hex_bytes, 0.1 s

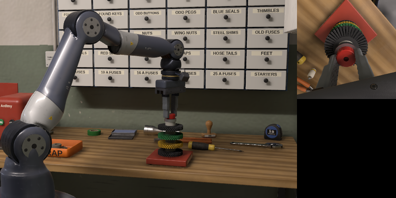R 75 236 1402, -1 100 1, -68 0 -73, 30. Camera 406, 0 13 99, 100 0 0

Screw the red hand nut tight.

7FF801800808800AD8FFF
